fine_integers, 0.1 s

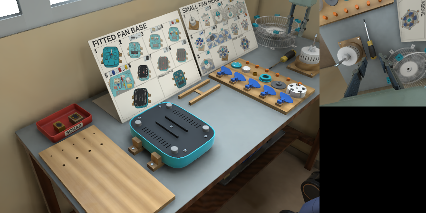R 501 -449 919, 0 0 -100, 100 -5 0, 43. Base. Camera 0 901 1469, 57 -57 -59, -71 -70 -1
50096,-44859,91922,22738,21653,80,4335,0,0,0

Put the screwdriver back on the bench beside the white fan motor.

50059,-44864,93727,22731,21656,-45,4335,4,8,0
